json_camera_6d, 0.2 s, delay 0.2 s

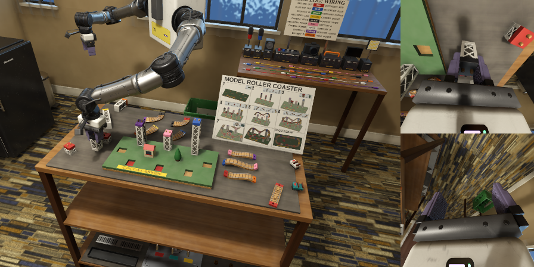R -653 -488 1595, -6 81 58, -56 -51 65, 94. L -436 14 1127, -6 81 58, -94 -24 23, 29. Base. Camera 782, 6 -81 -58
{"right": {"position": [-0.653, -0.488, 1.595], "rotation": [-0.827, 0.286, -0.483, -0.558, -0.512, 0.653], "gripper": 0.094}, "left": {"position": [-0.436, 0.014, 1.127], "rotation": [-0.328, 0.535, -0.779, -0.942, -0.241, 0.232], "gripper": 0.029}, "base": [0.000, 0.000, 0.000]}

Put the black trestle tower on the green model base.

{"right": {"position": [-0.652, -0.488, 1.595], "rotation": [-0.827, 0.286, -0.483, -0.558, -0.512, 0.653], "gripper": 0.094}, "left": {"position": [-0.392, 0.002, 1.112], "rotation": [-0.782, 0.328, -0.529, -0.620, -0.491, 0.612], "gripper": 0.000}, "base": [0.000, 0.000, 0.000]}
